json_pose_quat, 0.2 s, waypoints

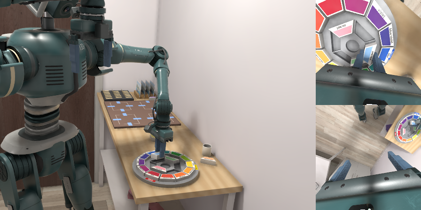R 336 -105 503, 0 0 -100, 0 100 0, 110. L 309 335 55, 0 -1 -100, -91 42 0, 26. Base. Camera 940 -722 683, -50 81 -32, 83 55 7
{"right": {"position": [0.336, -0.105, 0.503], "rotation": [0.000, 0.000, -1.000, 0.000], "gripper": 0.110}, "left": {"position": [0.309, 0.335, 0.055], "rotation": [0.004, 0.540, -0.842, 0.003], "gripper": 0.026}, "base": [0.000, 0.000, 0.000]}

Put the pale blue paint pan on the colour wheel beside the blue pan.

{"right": {"position": [0.337, -0.105, 0.503]}, "left": {"position": [0.309, 0.335, 0.046], "gripper": 0.021}}
